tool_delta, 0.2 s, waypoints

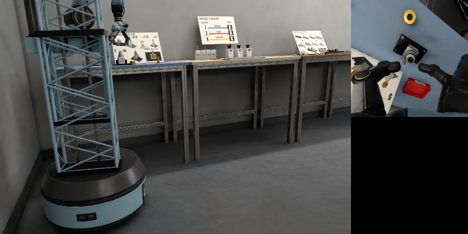R -419 -85 2052, 1 100 -1, -67 0 -74, 40, tips 0 -33 158, 30 125 157, 0 31 160, -30 124 157. Base. Camera 922, -1 24 97, 100 4 0

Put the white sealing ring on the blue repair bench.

R500500506499498498501t500500500i500500500m500500500r500500500 B500500501
